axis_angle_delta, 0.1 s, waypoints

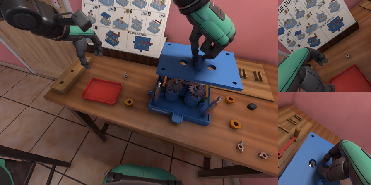R 432 -122 1050, 8 -2 -100, -21 -98 0, 0, tips 15 36 124, 16 56 125, 6 45 63, -10 43 56, -22 42 51. L 461 207 993, 0 -1 -100, -99 16 0, 57, tips 15 -10 124, 24 -82 125, 7 -82 125, -10 -41 66, -21 -39 59. Base. Head 6 46. Camera 141 9 1266, 58 8 -81, 11 -99 -2

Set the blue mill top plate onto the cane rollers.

right position: -0.2 0.1 -0.3; rotation: 0.94 -0.33 0.04 0.5; gripper: 0.0; thumb: 0.5 2.9 -1.3; index: 0.5 -2.9 -1.6; middle: 0.0 0.0 0.0; ring: 0.0 0.0 0.0; little: 0.1 -0.1 0.1
left position: 0.0 0.0 0.0; rotation: 0.06 0.27 0.96 0.3; gripper: 5.7; thumb: 0.0 0.1 0.0; index: 0.0 0.0 0.0; middle: 0.0 0.0 0.0; ring: 0.0 0.0 0.0; little: 0.1 0.0 0.0
base: 0.0 0.0 0.0
head: 0.4 -0.2
